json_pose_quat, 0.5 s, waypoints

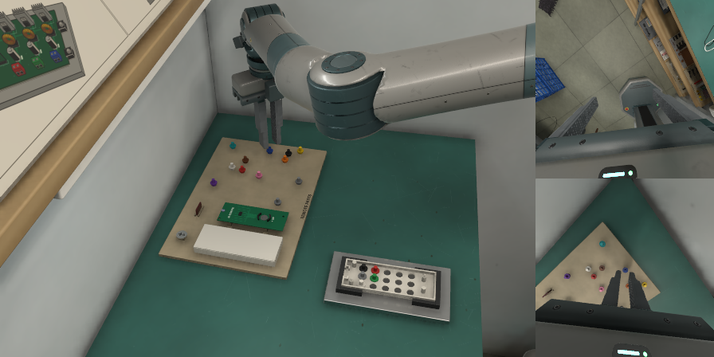R 199 -848 50, -1 0 -100, -92 39 1, 18. L 414 155 324, 0 0 -100, 0 -100 0, 128. Base. Camera 921 -188 785, -55 -52 -65, -65 76 -5
{"right": {"position": [0.199, -0.848, 0.050], "rotation": [0.003, 0.552, -0.834, -0.003], "gripper": 0.018}, "left": {"position": [0.414, 0.155, 0.324], "rotation": [0.000, 1.000, 0.000, -0.001], "gripper": 0.128}, "base": [0.000, 0.000, 0.000]}

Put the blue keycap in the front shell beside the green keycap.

{"right": {"position": [0.199, -0.847, 0.032], "gripper": 0.016}, "left": {"position": [0.413, 0.155, 0.324], "rotation": [0.001, 1.000, 0.000, -0.001]}}
